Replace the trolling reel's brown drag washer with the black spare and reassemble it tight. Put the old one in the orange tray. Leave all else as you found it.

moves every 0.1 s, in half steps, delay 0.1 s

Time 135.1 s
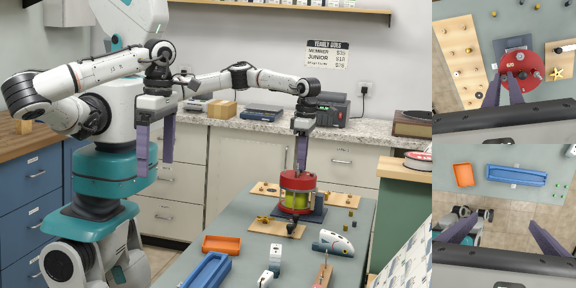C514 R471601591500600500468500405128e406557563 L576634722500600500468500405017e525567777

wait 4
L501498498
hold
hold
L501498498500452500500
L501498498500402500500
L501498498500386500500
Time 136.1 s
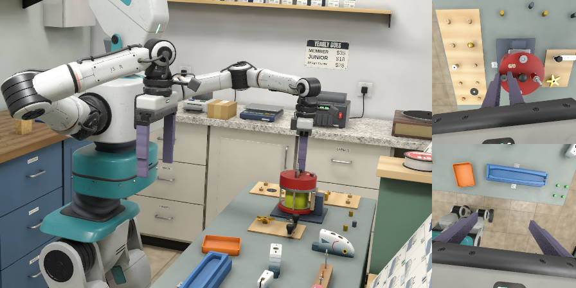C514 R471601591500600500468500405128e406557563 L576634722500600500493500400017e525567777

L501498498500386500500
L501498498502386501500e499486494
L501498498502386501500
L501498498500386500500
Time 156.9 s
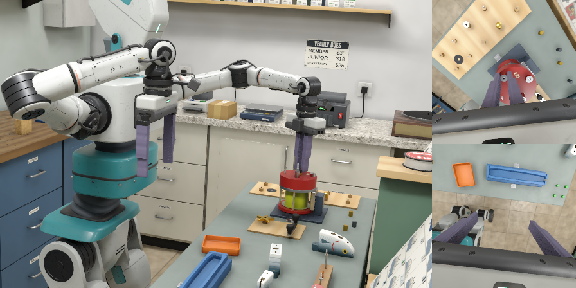C514 R471601591500600500468500405128e406557563 L576633722500600500564500423016e525566777

L500500500500386500500
L500500500500386500500
L500500500500386500500e497486498
L500500500500386500500
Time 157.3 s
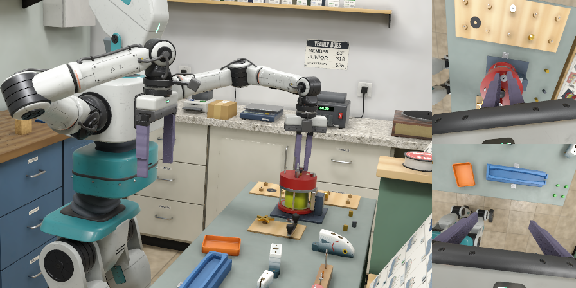C514 R471601591500600500468500405128e406557563 L576633722500600500599500510016e525565777

L500500500500388500500
L500500500500388500500
L500500500500386500500
L500500500500386500500e498486496
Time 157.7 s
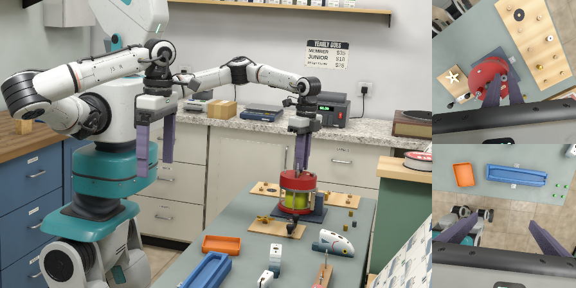C514 R471601591500600500468500405128e406557563 L576633722500600500556500583016e525562776

L500500500500388500500
L500500500500388500500
L500500500500386500500
L500500500500386500500
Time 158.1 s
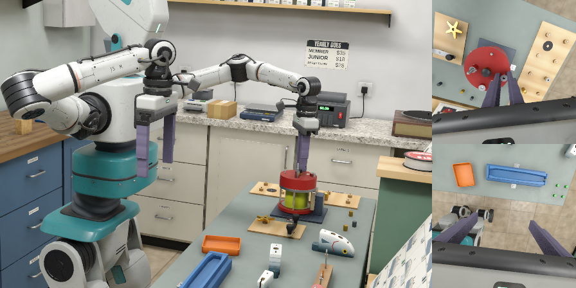C514 R471601591500600500468500405128e406557563 L576633722500600500474500596016e524560776

L500500500500386500500e497484493
L500498500500386500500
L500496500500388500500
L500496500500388500500
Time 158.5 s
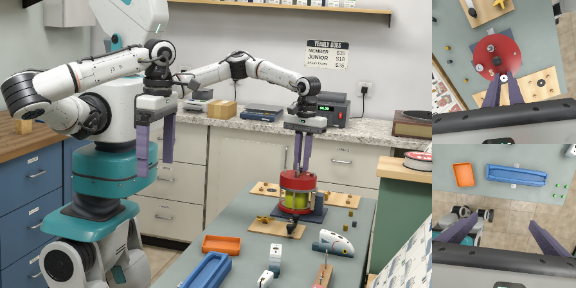C514 R471601591500600500468500405128e406557563 L576633722500600500414500551016e524557775

L500496500500394500500
L500498500500434500500
hold
hold
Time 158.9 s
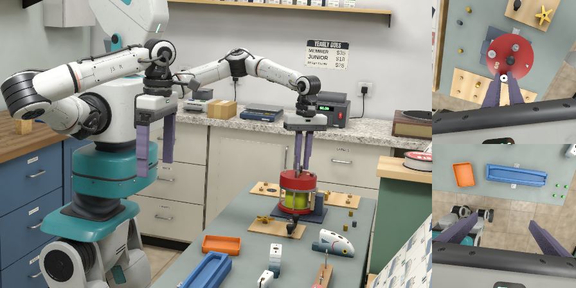C514 R471601591500600500468500405128e406557563 L576632722500600500402500482016e523555774

hold
L500486500
L499474502
L498470506
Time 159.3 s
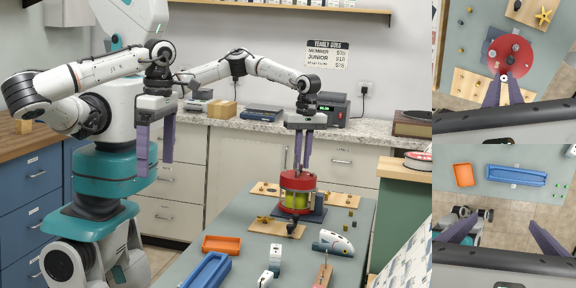C514 R471601591500600500468500405128e406557563 L576630722500600500402500482016e523555774

L498476513499506502500
L497490529501526503500e491496518
L496502545500548500500e488502533
L495512559500572500500
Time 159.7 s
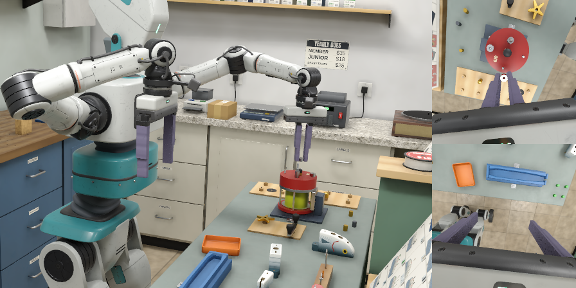C514 R471601591500600500468500405128e406557563 L576626726500600500400500496016e521553776

L494522570500592500500
L494530575500606500500
L494534575500612500500
L494538575500612500500e477528549
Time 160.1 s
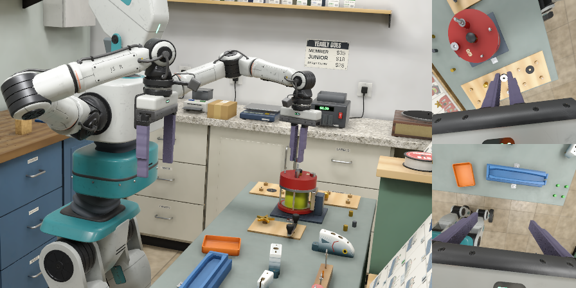C514 R471601591500600500468500405128e406557563 L575632742500600499423500563016e517558789

L495540573501612498500e473524547
L494544570501614498500
L494550568500614500500
L495552562500610500500
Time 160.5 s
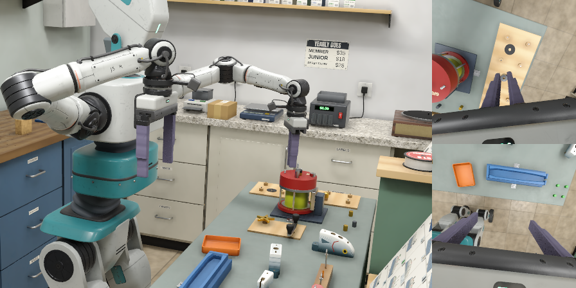C514 R471601591500600500468500405128e406557563 L573641758500600500498500600016e512565799

L497554555500606500500
L496554543501590498500
L497550529501566498500
L499542516500538500500e499506502
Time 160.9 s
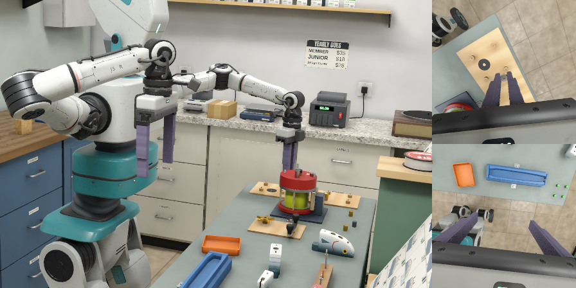C514 R471601591500600500468500405128e406557563 L572653769500600500565500576016e508572806

L500534507500516500500
L500526500
L500522500500502500510
L500512500
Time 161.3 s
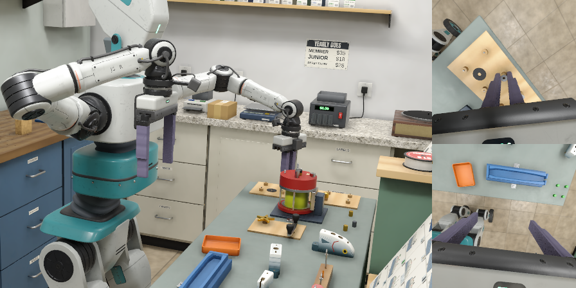C514 R471601591500600500468500405128e406557563 L572660770500600500574500567016e508574806

hold
hold
hold
hold
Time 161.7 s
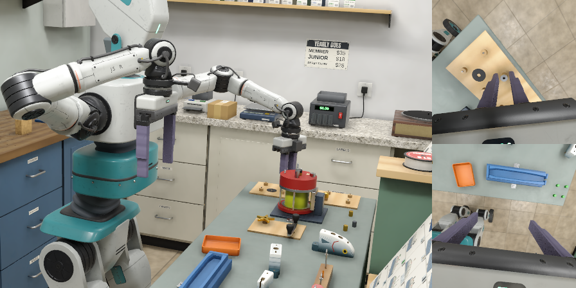C514 R471601591500600500468500405128e406557563 L572661771500600500574500567026e508574805

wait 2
L500488500
L500474500
L499458497500504500500
L500446493500514500500
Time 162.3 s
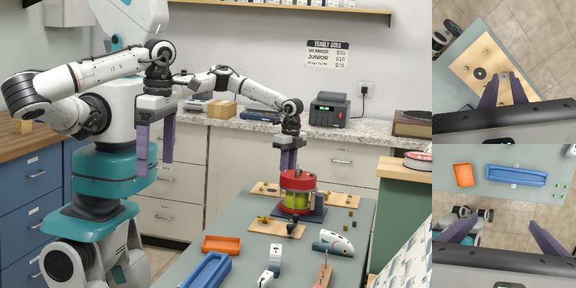C514 R471601591500600500468500405128e406557563 L572657771500600500575500566026e508574806

L504440479500536500500
L506440466502562501500
L511440447502584501500
L514442432500596500500e528468461
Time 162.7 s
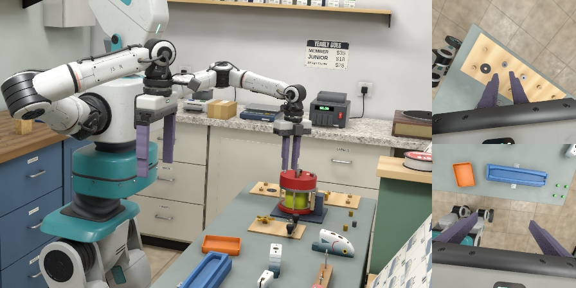C514 R471601591500600500468500405128e406557563 L573644765500600500593500536026e508570805

L513448422500602500500
L515454416500606500500
L515464412502606501500
L516468410500604500500
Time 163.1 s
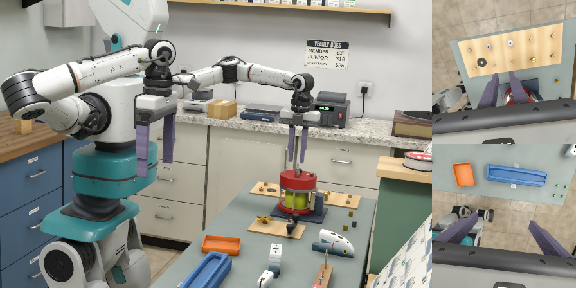C514 R471601591500600500468500405128e406557563 L576634749500600500595500468026e516565795

L518472408500606500500
L518476408500606500500e531484424
L516480410500600500500
L516484415500594500500
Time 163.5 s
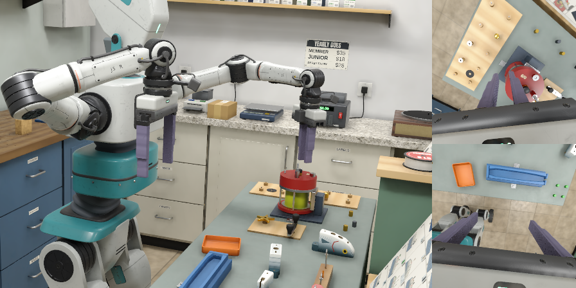C514 R471601591500600500468500405128e406557563 L580628729500600500542500409026e524562779

L514494425500580500500
L512500438498562499500
L509508453498540499500
L507516468498520499500
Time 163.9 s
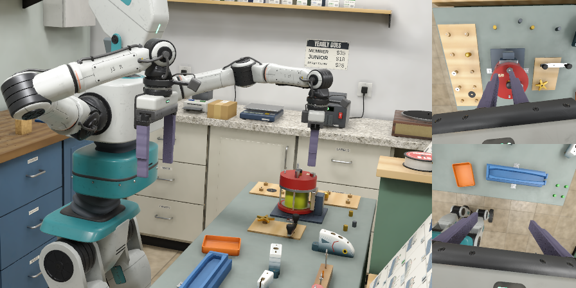C514 R471601591500600500468500405128e406557563 L583626711499600500479500402026e528562763

L504526483
L501530496
L500528500
L500522500501500498482
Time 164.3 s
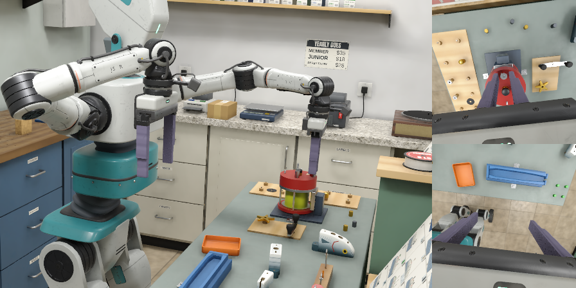C514 R471601591500600500468500405128e406557563 L584632708500600500474500404026e529565760

L500512500
L500504500500500500500
hold
hold
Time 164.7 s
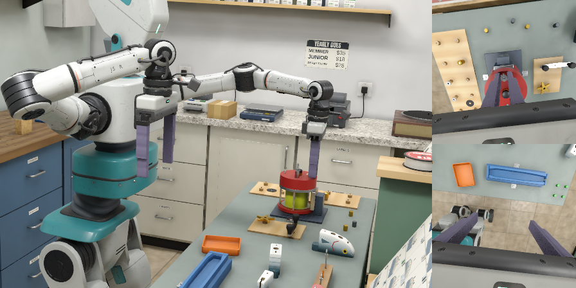C514 R471601591500600500468500405128e406557563 L584634708500600500474500404017e530566760

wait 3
L500500500500452500500
L500500500500404500500
L500500500500388500500e498488496
L500500500500386500500
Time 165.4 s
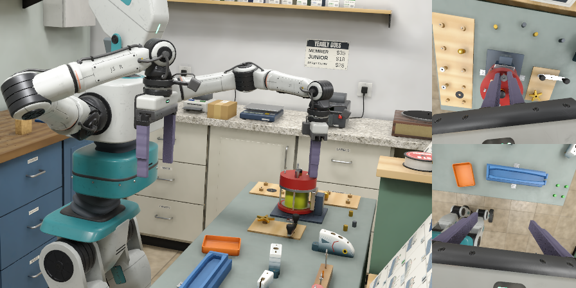C514 R471601591500600500468500405128e406557563 L584634708500600500509500400017e530566760

L500500500500386500500
L500500500500386500500
L500500500500388500500
L500500500500388500500e497486498
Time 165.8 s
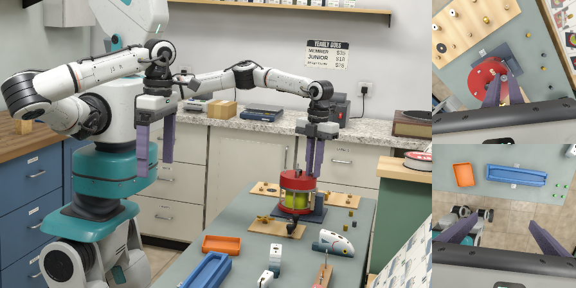C514 R471601591500600500468500405128e406557563 L584634708500600500582500443017e529564759

L500500500500386500500
L500500500500386500500
L500500500500386500500
L500500500500388500500
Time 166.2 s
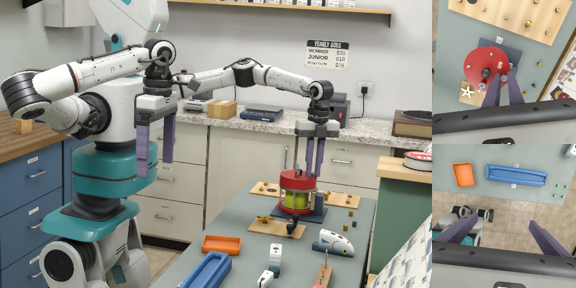C514 R471601591500600500468500405128e406557563 L584634708500600500597500526017e529561759

L500500500500388500500e496486495
L500500500500386500500
L500500500500386500500
L500500500500386500500
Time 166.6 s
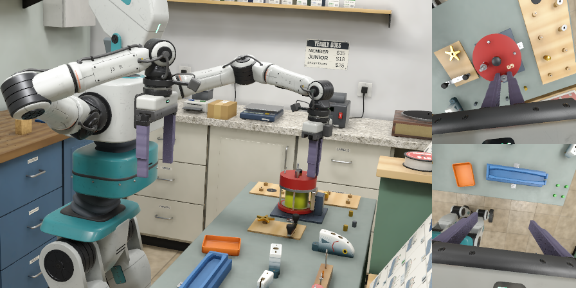C514 R471601591500600500468500405128e406557563 L584634708500600500542500591017e528559758

L500500500500388500500
L500500500500388500500
L500500500500386500500
L500500500500386500500
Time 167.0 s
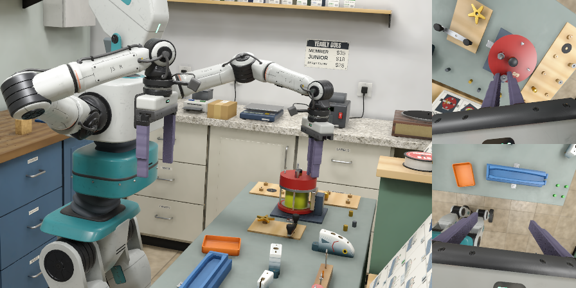C514 R471601591500600500468500405128e406557563 L584634708500600500458500591017e528557757

L500500500500386500500e502504501
L500500500500388500500
L500500500500388500500
L500500500500394500510
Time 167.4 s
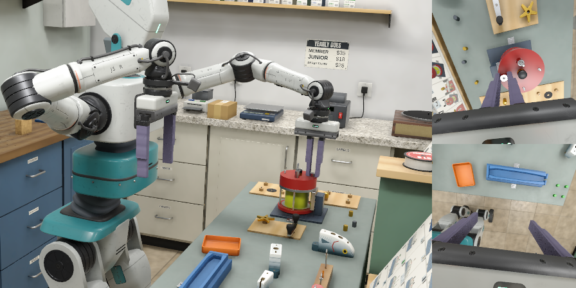C514 R471601591500600500468500405128e406557563 L584634708500600500404500527017e527557757

L500500500500434500500
L500500500500478500500
hold
hold
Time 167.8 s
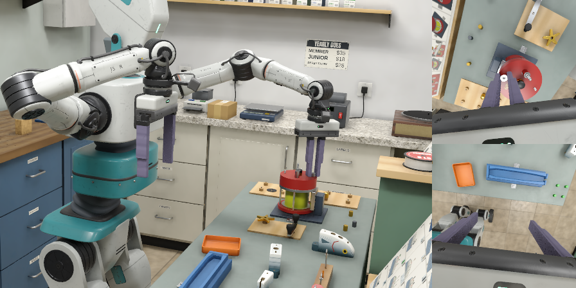C514 R471601591500600500468500405128e406557563 L584634708500600500403500476023e527555756

hold
hold
hold
L500500500500548500500
L500500500500596500500
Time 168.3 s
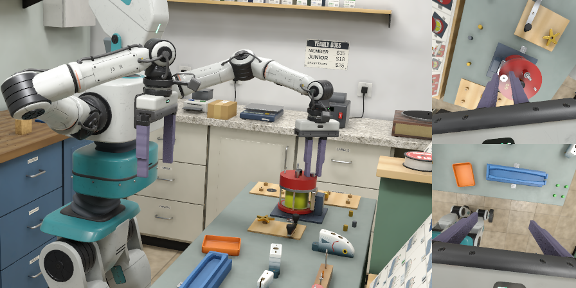C514 R471601591500600500468500405128e406557563 L584633708500600500402500481027e527555756

L500500500500612500500
L500500500500612500500
L500500500500614500500
L500502500500614500500
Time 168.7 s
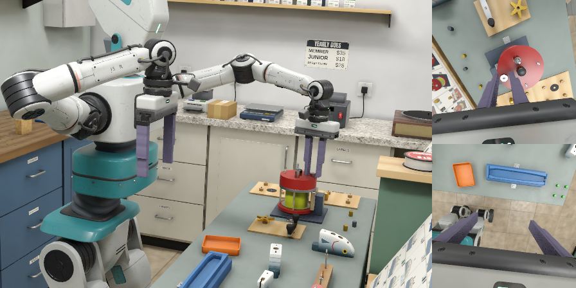C514 R471601591500600500468500405128e406557563 L584633708500600500421500562027e528558758

L500502500500612500500
L500500500500612500500
L500500500500614500500
L500500500500614500500
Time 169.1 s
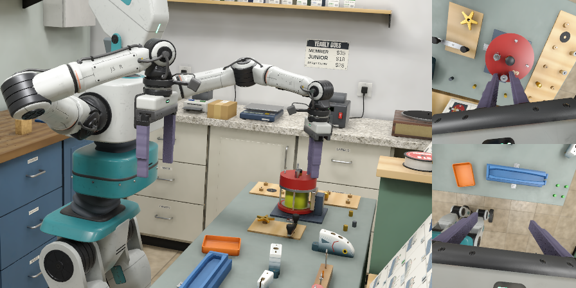C514 R471601591500600500468500405128e406557563 L583634708500600500496500600027e529561759

L500500500500612500500
L500500500500612500500e499500502
L500500500500614500500
L500500500500614500500
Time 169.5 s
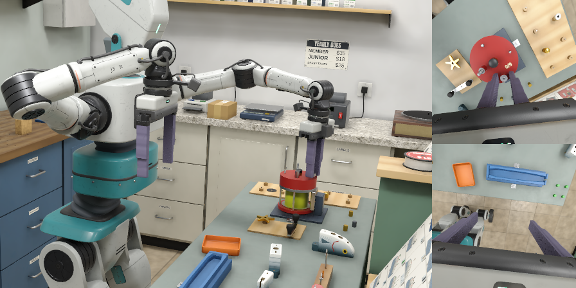C514 R471601591500600500468500405128e406557563 L584634708500600500574500567027e529563759

L500500500500614500500
L500500500500612500500
L500500500499612502500
L500500500500614500500
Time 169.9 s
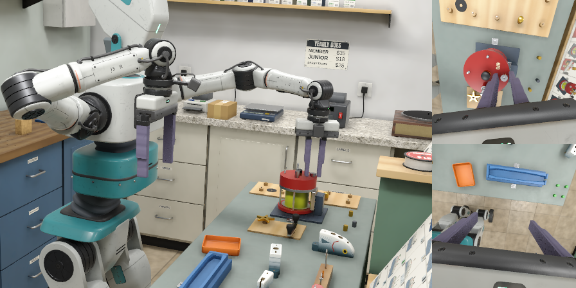C514 R471601591500600500468500405128e406557563 L583634708500600500599500487027e529565760

L500500500500614500500
L500500500500612500500
L500500500500612500500e501500498
L500500500500614500500
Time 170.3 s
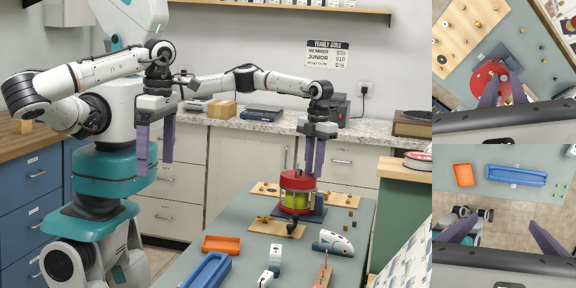C514 R471601591500600500468500405128e406557563 L584634708500600500554500416027e530567761

L500500500500614500500
L500502500500604500481
L500500500500564500500
L500500500500522500500
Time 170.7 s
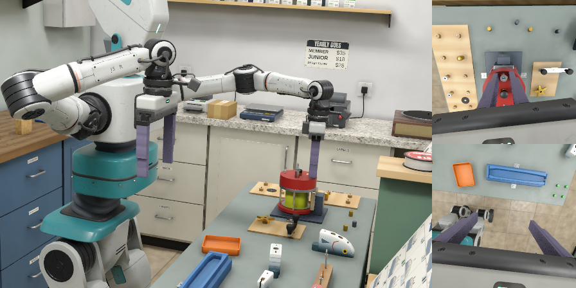C514 R471601591500600500468500405128e406557563 L584634708500600499478499403027e530568761

L500500500
hold
hold
L500500500500500500500
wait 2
L500500500500452500500
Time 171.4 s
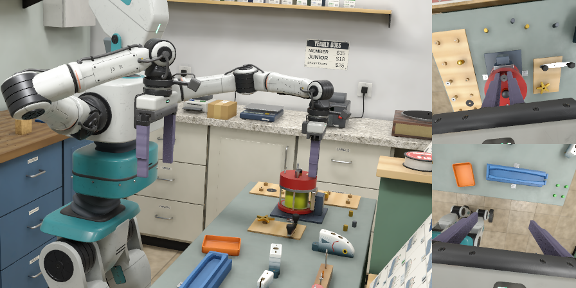C514 R471601591500600500468500405128e406557563 L584634708500600500474500404016e530568761

L500500500500404500500
L500500500500388500500
L500500500500386500500e499490497
L500500500500386500500
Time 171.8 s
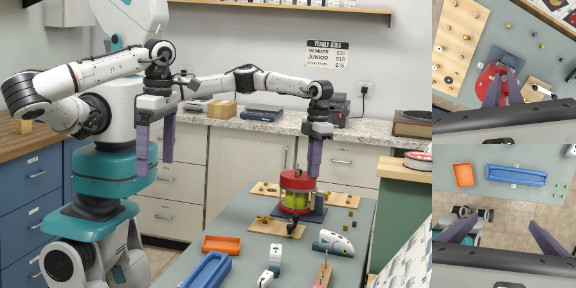C514 R471601591500600500468500405128e406557563 L584633708500600500541500409016e530568761

L500500500500388500500
L500500500500388500500
L500500500500386500500e499488494
L500500500500386500500
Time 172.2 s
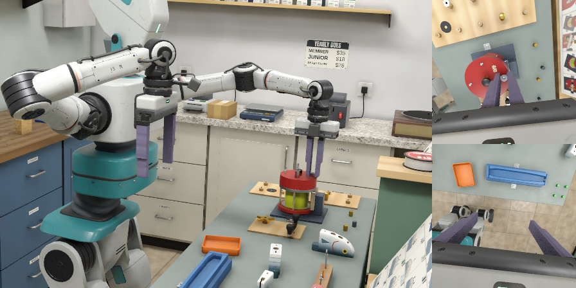C514 R471601591500600500468500405128e406557563 L584633708500600500596500472016e530566760

L500500500500386500500
L500500500500388500500
L500500500500388500500
L500500500500386500500
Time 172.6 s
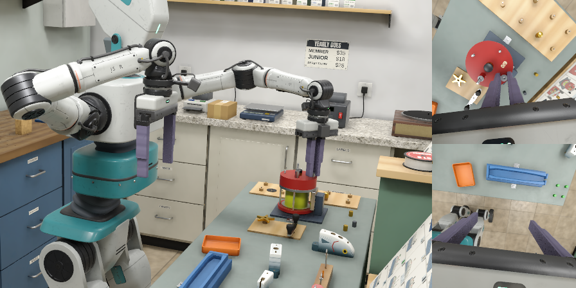C514 R471601591500600500468500405128e406557563 L584633708500600500583500555016e529564760

L500500500500386500500e496484495
L500500500500386500500
L500500500500388500500
L500500500500388500500
